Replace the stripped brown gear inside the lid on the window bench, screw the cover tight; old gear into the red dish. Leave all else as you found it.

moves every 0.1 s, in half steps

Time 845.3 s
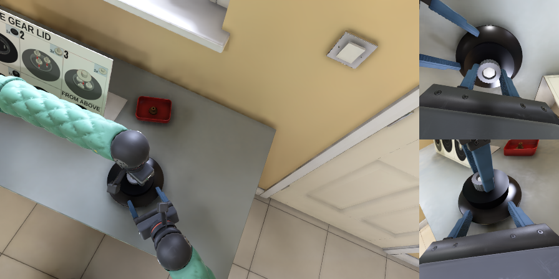C564 R491718298458552574587500549080e587726162 L484712310500600500427500568047e367674353

L499498498499550498500
L499498498499548498500e500496500
L500498500500550500500
L500498500500550500500
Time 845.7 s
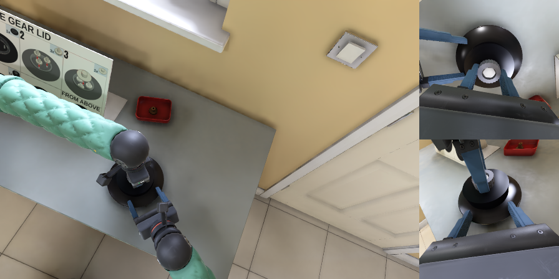C564 R491718298458552574587500549080e587726162 L484712310500600500457500590046e367673353

L500498500500540500500
L499498498500526500500
R499498498500500500500 L499498498500496500500
hold
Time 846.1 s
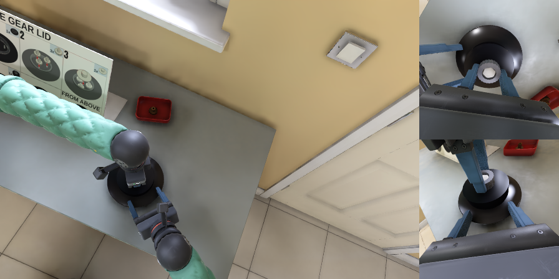C564 R491718297458552575587500549080e587727162 L484712310500600500472500596046e367673353

hold
L497498499
hold
L497498499500500500524
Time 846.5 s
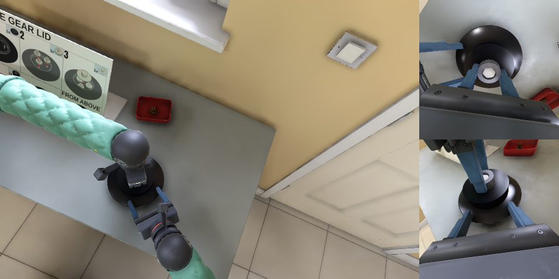C564 R491718297458552575587499549080e587727162 L484712311500600500470500595046e367673353

R497498499
L499496498
R497484499 L499484498
R499466498 L499468498
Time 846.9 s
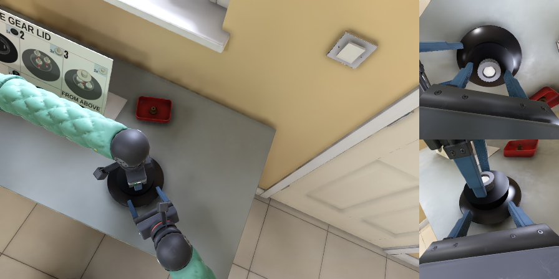C564 R491716298458552574587500549080e588726163 L484710311500600500470500595070e367672353

R502446495 L497450497501500497500
R504436489 L495440498503500492500
R506424484e518458510 L490436498506498484500
R505424482e519456507 L484442494509500476500
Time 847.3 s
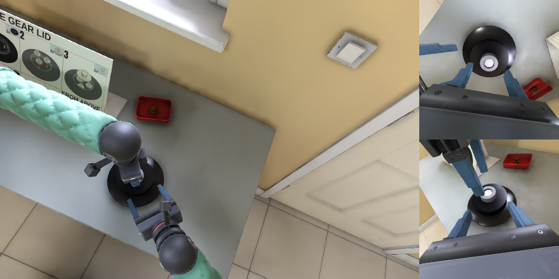C564 R493702295458552574587500549080e590719165 L483697310508600503469500595070e364667353

R504434485e516464506 L481444493510500469500
R504450489 L481448493510500469500
R501474493 L482452495508500470500
R501490497 L484452494508500470500
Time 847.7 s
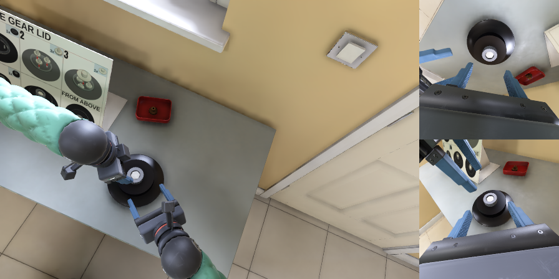C564 R494693293458552574587500549080e593713166 L479686309531594511469499595070e352665352

L486464493507500477500
L491474495504500485500
L497486497503500492500
hold
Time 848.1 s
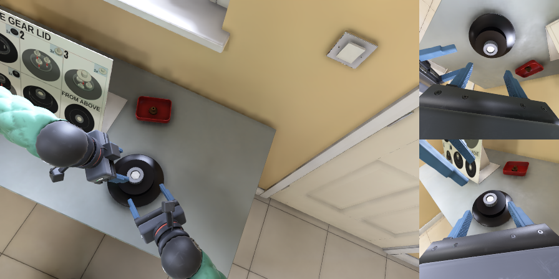C564 R494693293458552574587500549080e593713166 L477682308540590514469499595070e346665351

L499498498
hold
hold
hold
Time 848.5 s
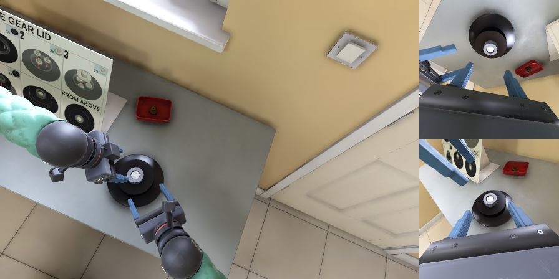C564 R493693293458552574587500549080e593713166 L477682308540590514469499595070e345665351

hold
hold
hold
hold
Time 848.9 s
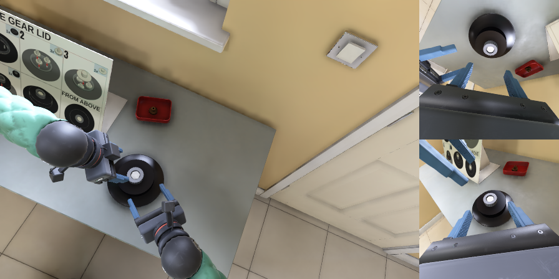C564 R494693293458552574587500549080e593713166 L477682308540590514469499595070e345665351

done
